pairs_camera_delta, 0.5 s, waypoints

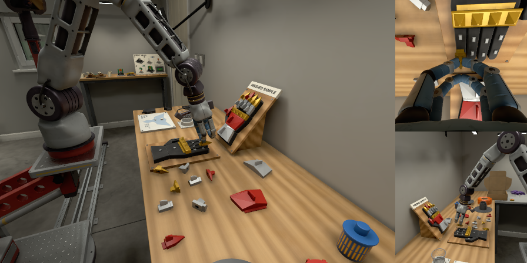R 36 20 724, 25 84 49, -33 -40 86, 0, tips 18 -8 145, 18 7 146, -18 5 145, -18 -5 145. Base. Camera 409, 0 -91 -43

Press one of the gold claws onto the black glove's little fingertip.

position x=-1 y=+11 z=+5 rotation rx=+2.1 ry=-0.4 rz=+0.8 thumb thumb_x=+0 thumb_y=+29 thumb_z=-20 index index_x=+0 index_y=-42 index_z=-32 middle middle_x=+0 middle_y=-39 middle_z=-31 ring ring_x=+0 ring_y=+39 ring_z=-31 | base forward=+0 left=+0 turn_left=+0.0
